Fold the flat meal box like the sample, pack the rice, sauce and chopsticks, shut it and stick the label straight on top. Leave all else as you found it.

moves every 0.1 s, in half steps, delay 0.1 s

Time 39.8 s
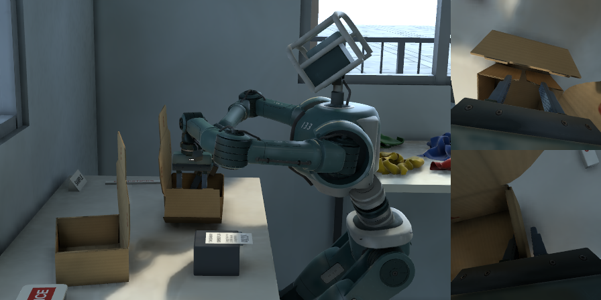C513 R471663799459591507502493600022e520598864 L474646735499600500400499499058e502595666

R498530508506502501500
R498534508506504501507
R498536510
R498536508
R497522495491496502500
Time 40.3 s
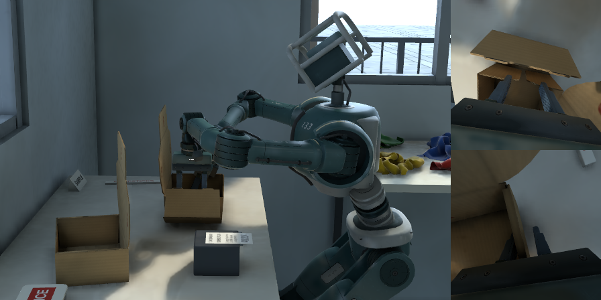C513 R471664800461591510503490599031e519598863 L474646735499600500400499499058e502595666

R497508485481490504500
R497504487485492505500
hold
hold
R498508500499500504500
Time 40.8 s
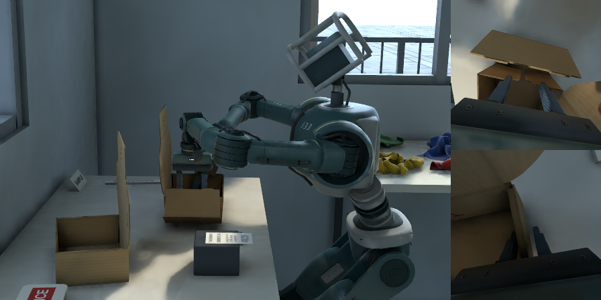C513 R471663798461592500499499600031e522599866 L474646735499600500400499499057e502595666

hold
hold
L506476499
L511442498500504500540
L503428486509526508540
